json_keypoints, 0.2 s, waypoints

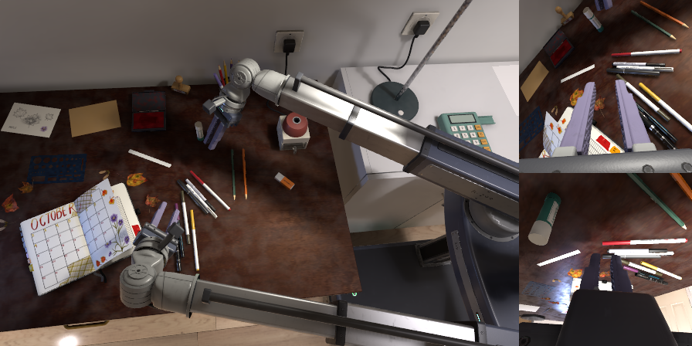R 738 -465 105, 41 30 -86, -53 85 4, 13. L 845 -253 164, -14 -78 -62, -77 48 -43, 24. Camera 716 18 991, -11 -39 -91, -99 11 7
{"right": {"points": [689.0, -500.2, 208.7, 747.0, -478.6, 104.5, 729.8, -450.9, 105.9]}, "left": {"points": [861.4, -159.9, 237.8, 828.1, -242.4, 154.3, 862.2, -263.5, 173.4]}}

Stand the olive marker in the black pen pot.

{"right": {"points": [726.4, -483.6, 211.8, 774.3, -439.3, 109.7, 749.8, -417.9, 112.8]}, "left": {"points": [861.4, -160.0, 238.5, 828.0, -242.4, 154.8, 862.1, -263.5, 173.8]}}
